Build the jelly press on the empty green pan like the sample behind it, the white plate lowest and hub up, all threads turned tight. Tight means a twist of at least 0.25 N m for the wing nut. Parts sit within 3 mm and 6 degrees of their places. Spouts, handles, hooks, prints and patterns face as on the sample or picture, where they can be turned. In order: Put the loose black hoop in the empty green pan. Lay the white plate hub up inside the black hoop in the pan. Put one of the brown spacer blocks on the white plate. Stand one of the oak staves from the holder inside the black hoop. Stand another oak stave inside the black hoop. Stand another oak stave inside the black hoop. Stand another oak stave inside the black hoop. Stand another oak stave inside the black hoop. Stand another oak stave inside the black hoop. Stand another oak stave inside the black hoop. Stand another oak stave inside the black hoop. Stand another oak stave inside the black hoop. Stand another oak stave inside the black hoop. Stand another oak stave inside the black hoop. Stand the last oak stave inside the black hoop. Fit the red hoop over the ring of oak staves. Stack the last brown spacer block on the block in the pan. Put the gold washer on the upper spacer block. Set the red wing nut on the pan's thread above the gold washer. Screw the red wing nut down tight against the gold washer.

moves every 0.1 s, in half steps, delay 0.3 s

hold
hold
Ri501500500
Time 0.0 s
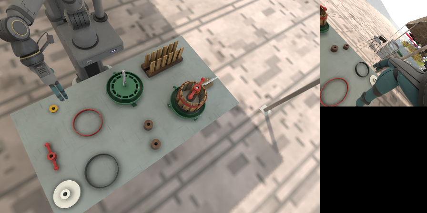C566 R425657330500600500557500418081t513490603i520589604m505590605e419615427

Rm501500500
Ri502500500m502500500
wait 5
B501496500
B505485500
B510470500
B514456499
B517447499
B518442499
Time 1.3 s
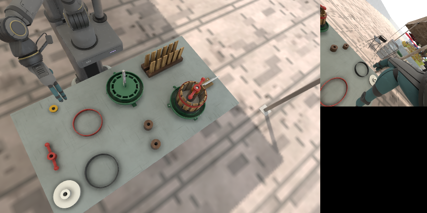C566 R422657327500600499557500418081t513490603i520589604m505590605e416615423

R501500498 B519441499
B517444499
B515453500
B511465500
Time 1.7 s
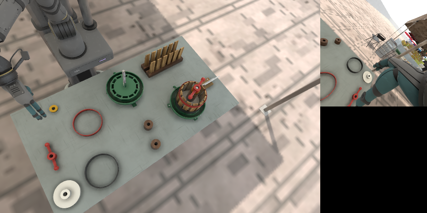C566 R407657307500600500557500418081t513490603i520589604m505590605e401615404

B507481500
hold
hold
hold
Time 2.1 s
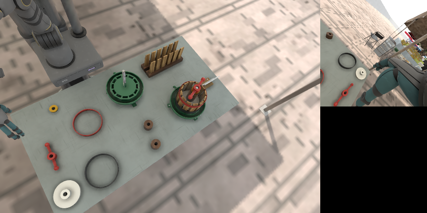C566 R396658294500600500557500418081t513490603i520589604m505590605e391615391

hold
hold
hold
hold
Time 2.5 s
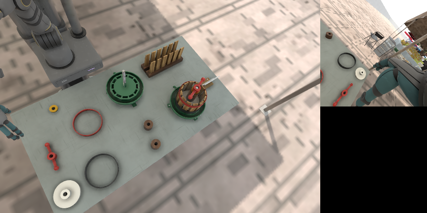C566 R397657295500600500557500418081t513490603i520589604m505590605e392615392

R500504500
R501518498e500518500
R501534498e500534500
R501546498e500548500
R500542500e500546500
R500526500e500530500
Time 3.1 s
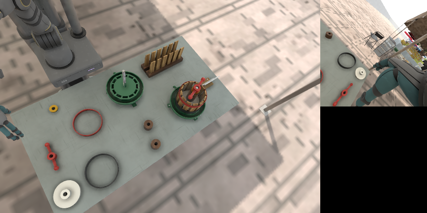C566 R397660294500600500557500418081t513490603i520589604m505590605e391617392

hold
hold
hold
R512500502496506500500t500504501i500493501m500496500
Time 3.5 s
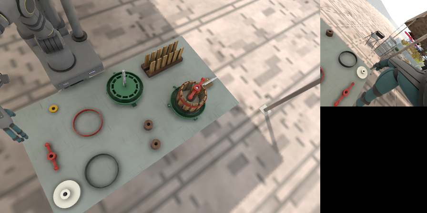C566 R397665295500600500557500418081t513490603i520589604m505590605e391623392

R528502508491512500500t500509501i500487501m500490500
R554522517486524502500t500511501i500486501m500488500
R575548525480532503500t500513500i500489500m500488500
R592572527476536503500t500511500i500489500m500488500
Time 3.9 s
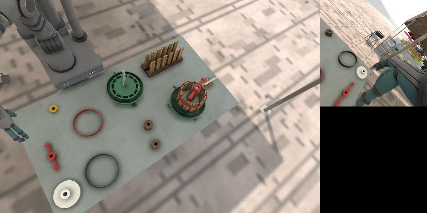C566 R400665295500600497553497415073t513495605i520579606m505583605e391622394

R597582526474534502500t500511500i500489500m500488500
R594580515477528501500t500513500i500489500m500488500
R585576501479524501500t500512500i500489500m500488500
R575568478482522500500t500511500i500494500m500489500
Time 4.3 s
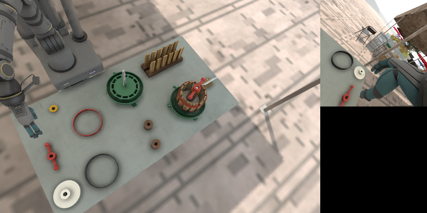C566 R412675299497599486537488408049t513507605i520568606m505571605e386621404

R565564457485520499500t500505500i500495500m500495500
R562564433486518497500t500503500m500496500
R558566415486518497500t500502499i500497499m500498499
R560572398484516496500t501511497i499494498m500493498
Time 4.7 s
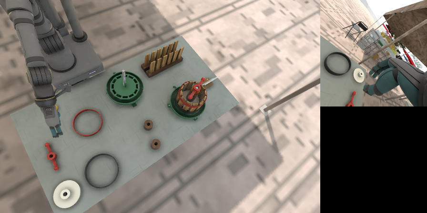C566 R425687297493597476525479406026t513520605i520558606m505558605e391621400

R560576389484516496500t500502500i500499500m500499500
R561582383484514496500t500507498i500497499m500497499
R561586383485512494500t499496501i501503501m500503501
R560590385486508493500
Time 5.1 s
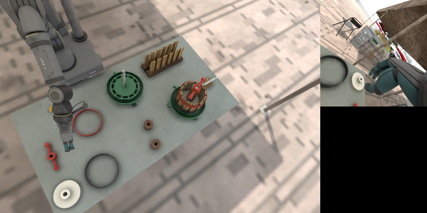C566 R435699282493595470516471406014t513526603i519553604m505553604e403627384

R561592387487506491500
R561596392488502489500t500498501
R561600396488500489500
R555600407490498488500
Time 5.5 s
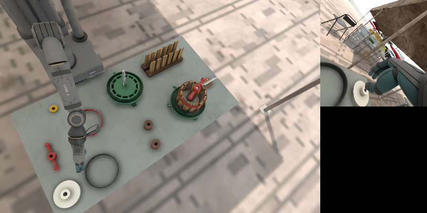C566 R446715263494593464510465407020t512523604i520556605m505556605e418642368

R549594419492498489500
R532576442494498490500
R518554462
R507528481
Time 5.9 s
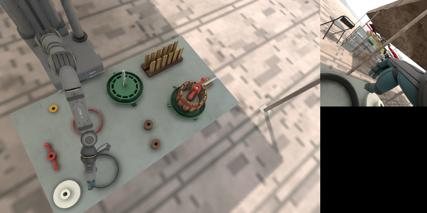C566 R456732247500592460508460409021t512522605i520556605m505556605e423665355

hold
hold
R501498498
hold
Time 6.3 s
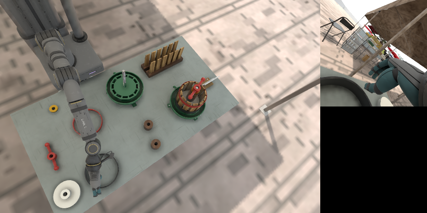C566 R458739243503591458507458409021t512522605i520556605m505556605e423676351

hold
hold
hold
R501510503
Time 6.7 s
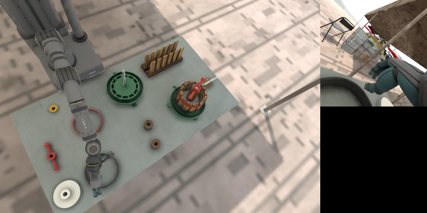C566 R458739242503591458507458410021t512522605i520556605m505556605e423676351

R502524505
R503544508501498498500
R502556510t500504500i500497500m500497500
R501556507t500506500i500495500m500495500
R502546505i500495500
R500526500t500505500i500494500m500495500
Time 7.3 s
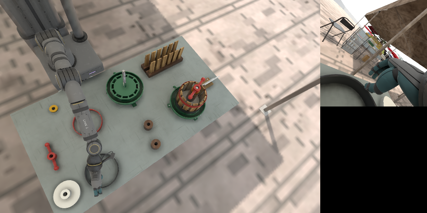C566 R459743243503591458507458410021t512522605i520556605m505556605e424679352

Rt500505500i500494500m500495500
Rt500504500i500494500m500495500
R498504499t500503500i500494500m500495500
R498504499t500498500m500495500
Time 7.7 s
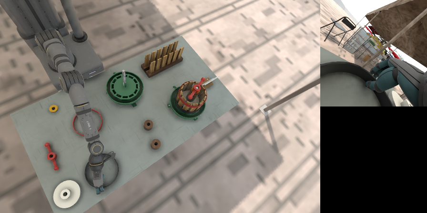C566 R459750244504591458507458410008t512530604i520550606m505550605e425684352

Rt500502499m500499499
Rt501509497i497493497m500497498
R498496499t502515494i497490495m499495496
R498482499t502517493i497489495m499493496
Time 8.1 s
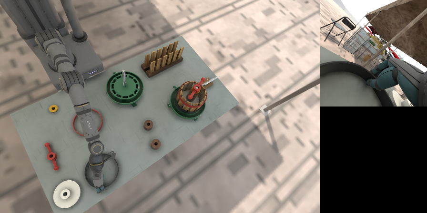C566 R459750244504591458507458410002t513532604i521547607m505546606e425684352

R498456499i498491496
R498428499
R500408500
R498400499
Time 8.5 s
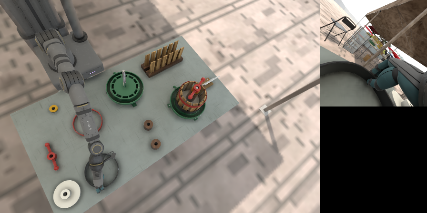C566 R459749244504591459507458409000t513534604i521545605m505545605e425682352

R498398499
R497398501
R500398504
R501398512502502501500
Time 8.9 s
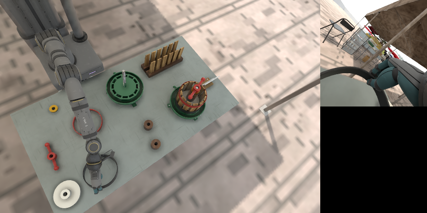C566 R459733244504591458507458410000t512533604i521544605m505545604e423670353

R506404537508504502500
R511412575515506501500i498494498m500496499e473406540
R517420615523506503500
R520428639530506502500
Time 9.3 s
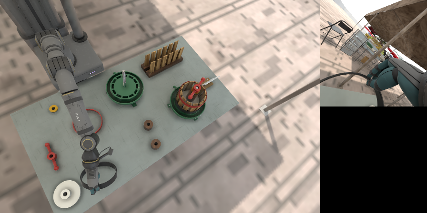C566 R459717246503591459507459409000t512531604i520543605m505545604e419660355

R523434647532506503500m500494497
R522436649535508502500
R520434648538508501500
R520432648538510501500
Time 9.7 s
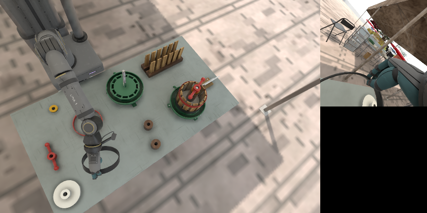C566 R462705266501596471504471404000t513532604i520544605m505545605e415643365

R518432647538510501500
R518430647536510501500
R517430646534508500500
R516428643532508499500
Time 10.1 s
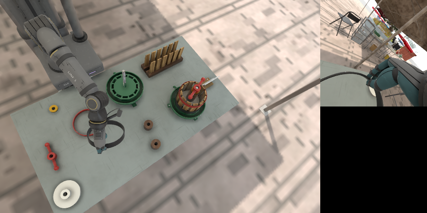C566 R466693294499600492498492400001t513531604i520544605m505545605e410632376

R517434646530508500500
R517440649528510499500
R517462651523510499500
R518490651522510498500
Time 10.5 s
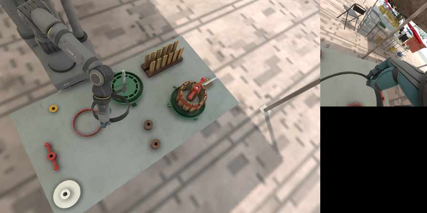C566 R469683316499600507495507400001t513531604i520544605m505546605e406626387

R517532642519510498500
R513576622515510497500
R512612594513510498500
R508638567510508498500
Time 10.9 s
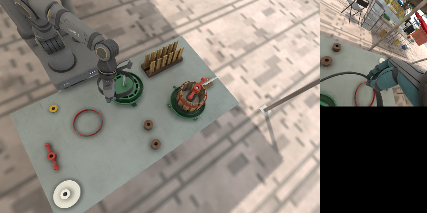C566 R472680341501598518490518402001t513531604i520544605m505546605e402623396

R506646546510508498500
R501642528
R501620516505506498500t501519493m500494498
R499588506
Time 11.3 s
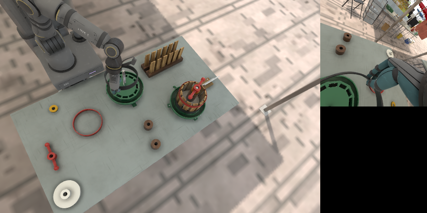C566 R474701355503597523485523404001t513531604i520544605m505546605e404623396

R498554504
R498524499
hold
R499498497503500499500
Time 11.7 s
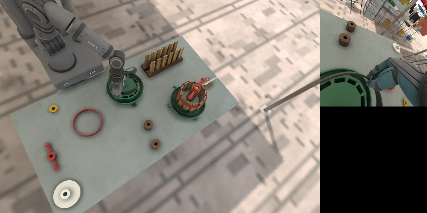C566 R474718358504597524482524405002t512531605i520544606m506547605e409626392

hold
R498496499
R498498499
R499508502505500498500
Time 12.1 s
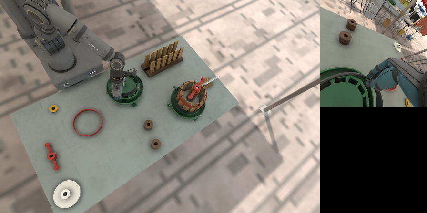C566 R474720358504597524482525405002t512531605i520544606m506547606e410626392

R502522505507500499500e507506483
R502536505507500499500
R502544505507500499500
R500544504507500499500
R501538503t503518492i498493497m499492496
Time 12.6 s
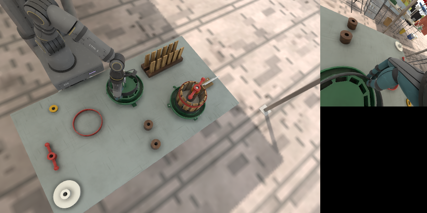C566 R474723358505596526482527405001t512532605i520544606m506547606e411627390

R500524500
R500510500
hold
R498498499501500498500
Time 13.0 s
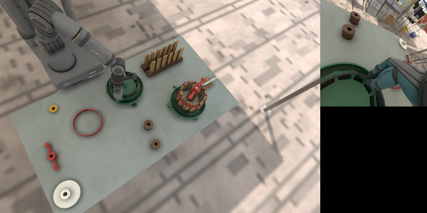C566 R474730359505596529482529406000t512533604i520545606m505546605e414629387

R498498499
hold
hold
hold
R506500497500494500500
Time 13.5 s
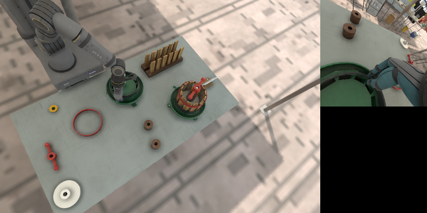C566 R474730359505596529483529406000t512533604i520545606m505546605e414629387

R512500495500490500500
R514504494500488500500
R514504494500488500500
R509504496
hold
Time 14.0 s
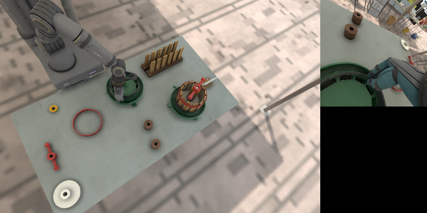C566 R476731359504596529487529405000t512533604i520545606m505546605e415630386

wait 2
R498500499t502513495i498494497m500494497
R498502499t501504498i499498499m500498499
Rt500499500i500501500m500501500
Rt500499500i500501500
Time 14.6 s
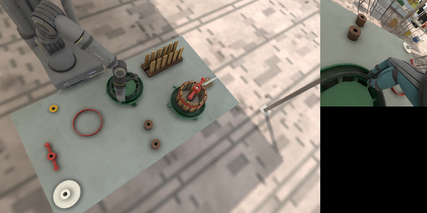C566 R477731358503596529490529405000t512534604i520545606m505546605e416630386

Rt500499500i500502500m500502500
Rt500498500i500503500m500503500
Rt500494500i500507500m500506500
Rt501493500i500507500m500506500
Rt501495500m500504500
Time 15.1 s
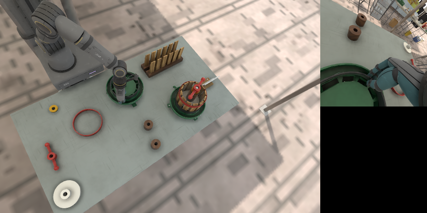C566 R477732358503596529490529405005t512531604i520547605m505548605e416630385

hold
R499496497
R499482497
R498466495t500497500i500503500m500503500
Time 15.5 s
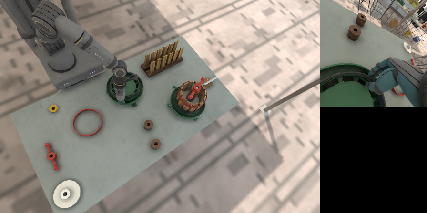C566 R477732358503596529490529405016t513525604i520554605m505554605e416630385

R489448478497506496500t500491501i500508500m500509500
R477440454495512493500t500486501i500513500m500514500
R455452413490524488500t500485500i500514500m500514500
R441470379487530486500
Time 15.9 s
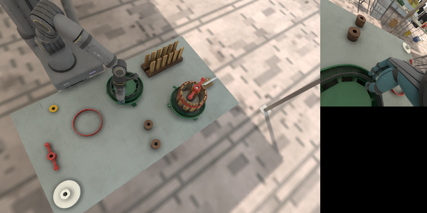C566 R477727358504596529490529405022t513522604i520557605m505557605e414629387

R430490358485536485500
R425500349483538485500m500502500
R425506349481538484500
R425510349481538485500
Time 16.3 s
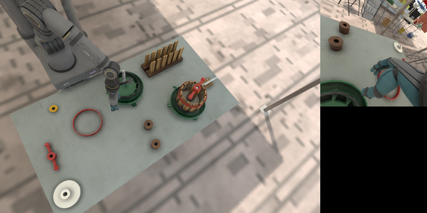C566 R469721340514597521477524406049t512508604i520570606m506570605e408627387

R428512348481536485500
R428516348480534487500e503528443
R428518348480534487500
R427518350479534489500
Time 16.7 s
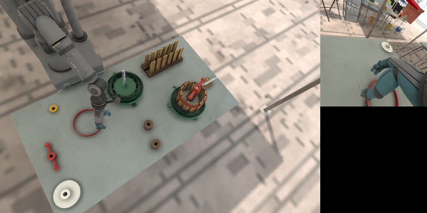C566 R457722315526596507458518411051t513507604i520571605m506571605e407629381

R427514350479534489500
R426510351477534488500
R426510351477532488500
R424512350476532490500
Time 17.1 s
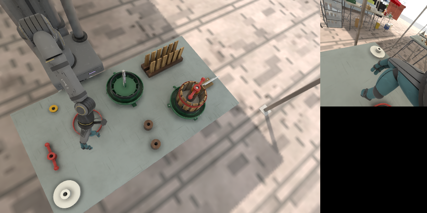C566 R445725289532594491443512419051t513507604i520571605m506571605e408635371

R426516351475530492500
R427520354475530492500
R432526361475526492500
R437530373477524493500
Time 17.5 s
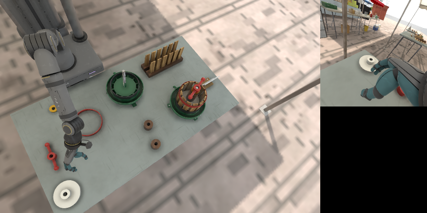C566 R433727263535590473429506430051t513507604i520571605m506571605e409645360

R453534404481518493500
R471532435487514495500
R487522468
hold
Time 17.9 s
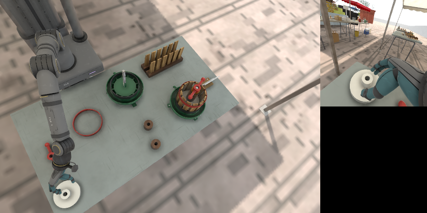C566 R422732241533584457420501440051t513507604i520571605m506571605e408662349

hold
hold
R500512500
R500524500e497514496
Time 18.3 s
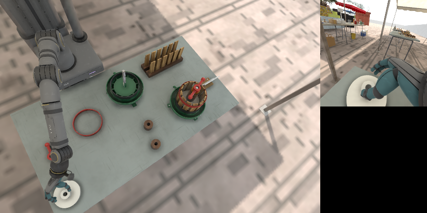C566 R420734237533582453418500443051t513507604i520571605m506571605e408668347

R500544500e500526496
R500554500t500504500i500497500m500497500e501534494
R502556501t500506500i500495500m500495500
R502544501t500506500m500495500
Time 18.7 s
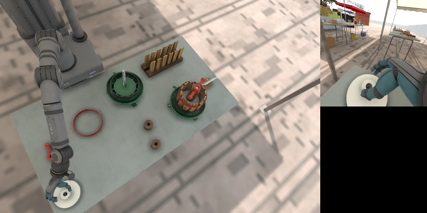C566 R420738237533582453418500443051t513507604i520571605m506571605e408670346

R500526500t500505500i500495500m500495500
Rt500504500i500495500m500495500
Rt500504500i500494500m500495500
Rt500499500i500494500m500500499
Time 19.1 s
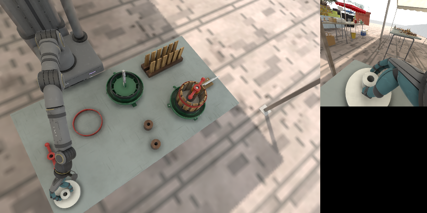C566 R420746237533582453418500443040t513513604i520566606m505566605e409675345

Rt500503500i500498500m500498500
Rt501511499i499496499m500495499
R501492503t501513498
R501478503500498500500t501513498i499495499m500494499
R506452519504492502500t500513497i499494498m500494498
R515424546509480505500i499493499m500493498
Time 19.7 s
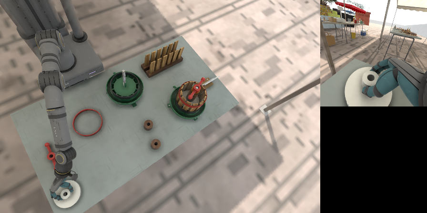C566 R420746237533582453418500443036t513514605i520562606m506563605e409675345

R524404580516470508500t501515497i499492498m500492497
R532396607518460509500t502517496m500491497
R540396622517454511500t502518496i499491498
R545398629517450511500
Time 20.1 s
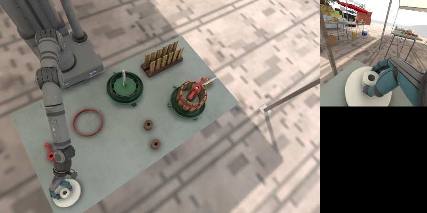C566 R422738241534584457422501438035t512515604i520562605m506563605e408662349

R549402631515446510500
R554404631513444509500
R556406631510440507500
R561408631508438506500
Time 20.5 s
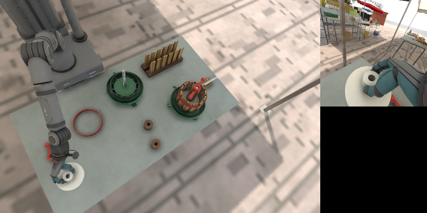C566 R429720264538590477443503418034t512516604i520561605m506563605e402640363

R566412629506436505500
R571416629505434503500
R578424628504432502500
R584432629503430499500e486474579
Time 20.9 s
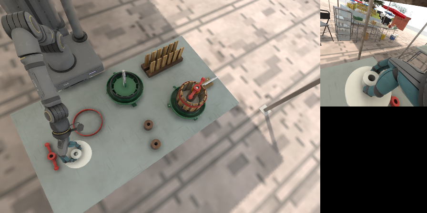C566 R437706284539592492469505405034t512516604i520561605m506563605e393628378

R588442631504430497500
R584452634503430495500
R578462637504428493500
R575466642503424490500
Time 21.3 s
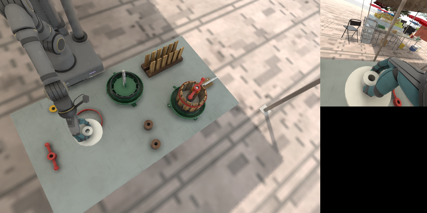C566 R450694306538592508507506400034t512516604i520561605m506563605e390622393

R570466647504420488500
R564464650506418485500
R558466654508416484500
R554468656509416482500
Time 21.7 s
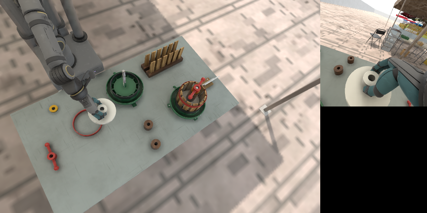C566 R463688330534591525546507411034t512516604i520561605m506563605e399622408

R549472654511416483500
R545478647513418484500
R537488625514428487500t503518496m499491497
R527502591512446490500
